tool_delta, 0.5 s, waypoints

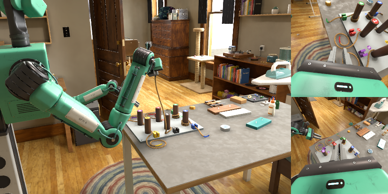R 40 264 1206, 26 51 82, 96 -22 -17, 6. L -72 543 1520, 77 64 -5, -7 1 -100, 22. Base. Camera 1420, -1 31 95, 100 3 0

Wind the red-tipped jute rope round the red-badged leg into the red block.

R544470600500500500494 L500500499
